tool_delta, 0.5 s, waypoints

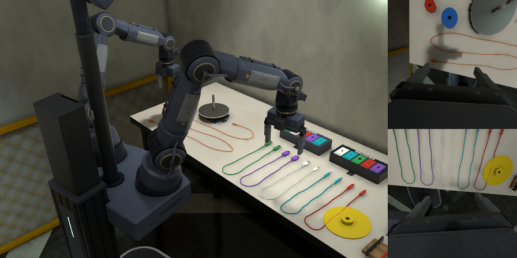R 257 752 1155, 0 100 0, 76 0 -65, 110. L -155 796 1739, 0 100 0, 76 0 -65, 110. Base. Camera 1777, -3 51 86, 100 5 0

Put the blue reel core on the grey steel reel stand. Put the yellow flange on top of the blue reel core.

R502497500500500500500 L501498502500500500500 B575579445
